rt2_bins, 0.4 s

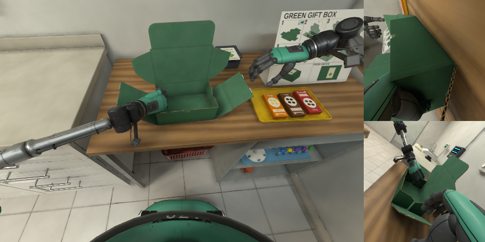R 533 -285 150, 1 34 -94, 4 94 34, 57, tips 15 8 124, 21 81 126, 4 81 125, -13 81 122, -27 83 109. L 537 100 48, 86 15 -49, -18 98 -1, 0, tips 13 -41 124, 21 -54 125, 3 -54 126, -13 -54 122, -28 -51 110. Base. Head 0 49. Camera 124 0 480, 57 0 -82, 0 -100 0

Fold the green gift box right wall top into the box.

0 131 112 90 151 125 126 115 128 129 128 128 128 128 128 129 128 128 128 128 128 128 128 128 128 128 128 128 128 255 128 128 128 128 128 128 128 128 128 128 128 128 128 128 128 128 128 128 128 128
